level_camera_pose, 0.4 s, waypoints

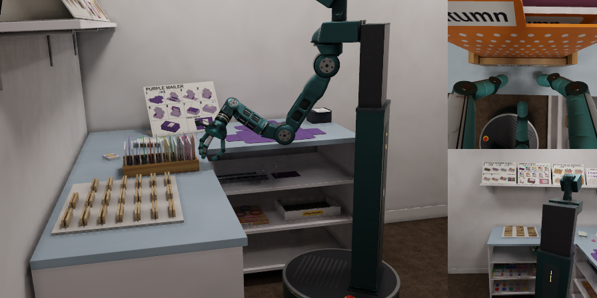R -96 557 1997, -41 91 -8, 28 21 94, 53, tips 0 -35 152, 31 18 152, -30 17 152. Base. Camera 603, -1 26 97, 100 4 0
R476639749459591492528521594053t500500500i500500500m500500500 B500500500

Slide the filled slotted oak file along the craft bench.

R469642748459591492528521594054m499500500
